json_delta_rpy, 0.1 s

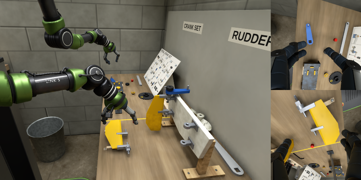R 401 -14 118, 14 22 -96, -95 30 -7, 120, tips 0 -69 146, 12 68 147, -12 68 147. L 378 668 191, 17 28 -95, 98 4 19, 44, tips 0 31 146, 12 -30 147, -12 -30 147. Base. Camera 376 -588 539, 13 89 -43, 99 -14 3

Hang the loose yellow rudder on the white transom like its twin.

{"right": {"position": {"x": -5.7, "y": 3.3, "z": -5.4}, "rotation": {"roll": -0.9, "pitch": -0.5, "yaw": 2.9}}}
